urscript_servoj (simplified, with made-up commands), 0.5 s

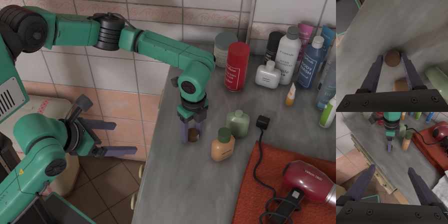R joints 43 11 -53 110 -130 74 -2, 348 189 214, 21 71 -67, 96 -28 0, 79. L joints 6 58 -3 79 -122 88 157, 398 417 21, -1 0 -100, 26 96 0, 43. Torso joints 881. Camera 781 -168 960, -40 50 -77, 80 60 -3
right: servoj([0.7535, 0.1917, -0.9332, 1.9227, -2.2731, 1.2867, -0.0411])
right: rq_move(2)
left: servoj([0.1083, 1.0139, -0.0453, 1.3782, -2.1311, 1.5442, 2.7361])
left: rq_move(116)
set_torso([0.881])

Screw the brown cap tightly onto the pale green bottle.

left: servoj([0.1018, 1.0152, -0.0402, 1.3798, -2.1253, 1.5398, 2.7340])
left: rq_move(155)
